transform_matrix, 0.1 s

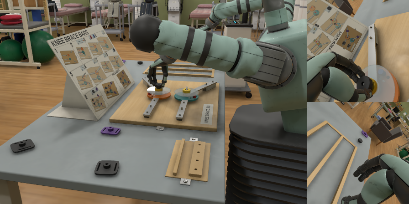R 493 -481 120, 0 0 -100, 100 0 0, 42, tips 13 12 105, 18 67 105, 3 67 105. L 502 32 71, -1 0 -100, -97 24 1, 22, tips 14 -21 104, 20 -56 105, 5 -56 105. Base. Camera 72 1031 432, 38 -85 -37, -91 -41 -1
right matrix: 0.001 1.000 -0.002 0.493 1.000 -0.001 0.003 -0.481 0.003 -0.002 -1.000 0.120; gripper: 0.042; thumb: 0.013 0.012 0.105; index: 0.018 0.067 0.105; middle: 0.003 0.067 0.105
left matrix: -0.236 -0.972 -0.007 0.502 -0.972 0.236 0.003 0.032 -0.001 0.008 -1.000 0.071; gripper: 0.022; thumb: 0.014 -0.021 0.104; index: 0.020 -0.056 0.105; middle: 0.005 -0.056 0.105
base: 0.000 0.000 0.000

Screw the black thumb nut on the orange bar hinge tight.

right matrix: 0.001 1.000 -0.002 0.493 1.000 -0.001 0.002 -0.481 0.002 -0.002 -1.000 0.120; index: 0.018 0.066 0.105
left matrix: -0.455 -0.891 -0.004 0.503 -0.891 0.455 0.002 0.033 0.000 0.004 -1.000 0.072; gripper: 0.007; thumb: 0.015 -0.045 0.096; index: 0.018 -0.044 0.101; middle: 0.005 -0.046 0.101
